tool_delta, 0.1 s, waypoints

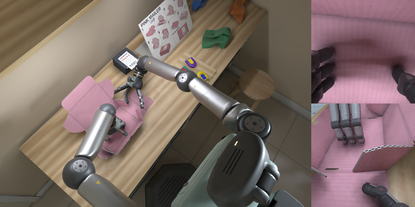R -104 1131 508, -38 41 -83, -89 10 45, 126, tips 0 -93 134, 23 94 136, 0 101 131, -23 4 144. L -167 1159 336, 1 100 1, -56 1 -83, 80, tips 0 50 145, 23 -49 147, 0 -48 147, -23 -48 146. Base. Camera 1999, 5 91 40, 100 -5 0

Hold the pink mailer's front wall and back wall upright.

R506504515504500501500t500500500i500500500m500501499r500500499 L500501509500500500499t500498501i500500500m500499501r500498501 B500500500
